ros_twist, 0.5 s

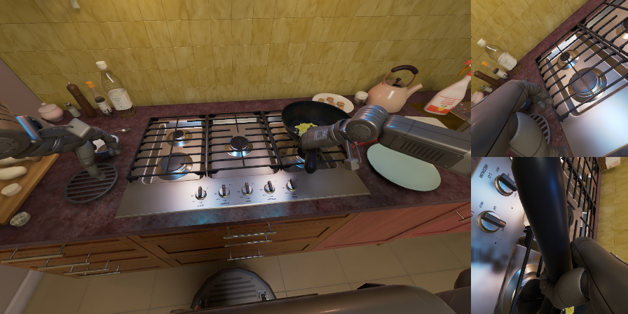R 467 -332 108, 33 -35 -88, 44 88 -18, 0, tips 17 41 122, 21 51 123, 5 55 125, -12 64 121, -29 53 109. L 383 292 223, 0 0 -100, -100 0 0, 68, tips 15 -5 125, 24 -88 125, 7 -89 126, -10 -41 66, -22 -39 59. Base. Head -6 48. Camera 70 -9 558, 66 -7 -75, -10 -99 0

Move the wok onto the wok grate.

right_twist: {linear: {x: 0.005, y: -0.003, z: 0.029}, angular: {x: -0.08, y: -0.16, z: -0.01}}
right_gripper: {position: 0.000}
right_thumb: {thumb_x: -0.002, thumb_y: -0.002, thumb_z: 0.000}
right_index: {index_x: 0.000, index_y: 0.003, index_z: 0.002}
right_middle: {middle_x: 0.000, middle_y: 0.000, middle_z: 0.000}
right_ring: {ring_x: 0.000, ring_y: 0.000, ring_z: 0.000}
right_little: {little_x: 0.000, little_y: 0.000, little_z: 0.000}
left_twist: {linear: {x: 0.001, y: 0.000, z: 0.000}, angular: {x: 0.00, y: 0.00, z: 0.00}}
left_gripper: {position: 0.068}
left_thumb: {thumb_x: 0.000, thumb_y: 0.000, thumb_z: 0.000}
left_index: {index_x: 0.000, index_y: 0.000, index_z: 0.000}
left_middle: {middle_x: 0.000, middle_y: 0.000, middle_z: 0.000}
left_ring: {ring_x: 0.000, ring_y: 0.000, ring_z: 0.000}
left_little: {little_x: 0.000, little_y: 0.000, little_z: 0.000}
cmd_vel: {linear: {x: 0.000, y: 0.000}, angular: {z: 0.000}}
head: {pan: 0.00, tilt: 0.00}
